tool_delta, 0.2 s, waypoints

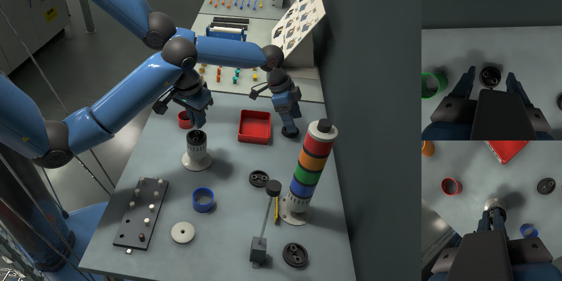R -22 540 645, 16 97 21, 79 0 -61, 11. L 278 630 755, 45 88 -18, -38 0 -92, 68. Base. Camera 1503, 2 69 72, 100 -2 0

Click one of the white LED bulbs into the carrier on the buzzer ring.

R499500503500500500489 L500500500 B500500500
